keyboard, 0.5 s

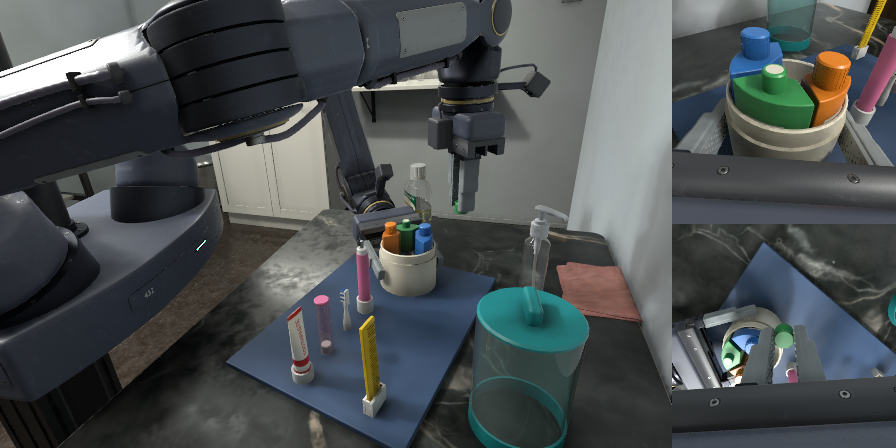R 158 204 514, 0 100 -1, 17 -1 -99, 17. L 91 323 550, 25 26 -93, -97 0 -26, 89. Base. Camera 365, -3 41 91, 100 8 0

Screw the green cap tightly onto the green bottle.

R> a20 r6 w21 q53 x8 L> x8
